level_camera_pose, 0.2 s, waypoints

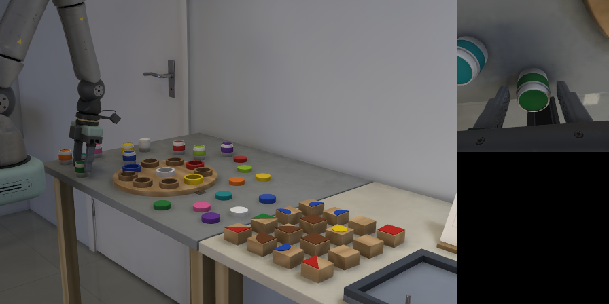R -426 489 1656, -15 98 -13, 66 0 -75, 58. Camera 522, 0 26 97, 100 0 0
R394622664485598487566500425058

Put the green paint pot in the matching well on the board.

R394622664485598487566500425032
